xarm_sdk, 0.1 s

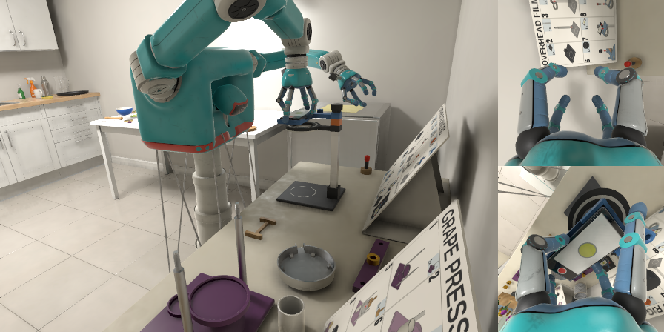R 352 -56 276, -1 3 -100, 99 -13 -1, 51, tips 0 -31 122, 83 0 119, 0 33 122, -79 0 121. L 513 266 273, 65 -48 -59, -76 -49 -43, 56, tips 0 34 123, 35 0 123, 0 -35 123, -35 0 123. Base. Camera 579 -917 441, -39 86 -34, 92 39 -6
right.set_servo_cartesian([351.7, -55.5, 275.5, -179.5, -1.7, 82.4])
right.set_gripper_position(343)
right.move_thumb(0.0, -30.9, 122.3)
right.move_index(82.9, 0.0, 118.9)
right.move_middle(0.0, 33.4, 122.3)
right.move_ring(-79.2, 0.0, 120.7)
left.set_servo_cartesian([513.4, 266.1, 272.8, -144.1, -42.9, -83.3])
left.set_gripper_position(376)
left.move_thumb(0.0, 34.2, 122.8)
left.move_index(34.9, 0.0, 122.9)
left.move_middle(0.0, -34.9, 122.9)
left.move_ring(-35.2, 0.0, 122.6)
base.move(0.0, 0.0, 0.0)

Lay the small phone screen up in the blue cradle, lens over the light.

right.set_servo_cartesian([351.9, -55.6, 274.1, -179.2, -1.6, 82.5])
right.set_gripper_position(243)
right.move_thumb(0.0, -6.4, 110.8)
right.move_index(84.9, 0.0, 117.2)
right.move_middle(0.0, -3.1, 102.3)
right.move_ring(-79.1, 0.0, 120.8)
left.set_servo_cartesian([513.9, 266.1, 272.4, -144.1, -42.9, -83.3])
left.move_thumb(0.0, 33.7, 122.8)
left.move_index(34.8, 0.0, 123.0)
left.move_middle(0.0, -34.7, 122.9)
left.move_ring(-35.1, 0.0, 122.7)
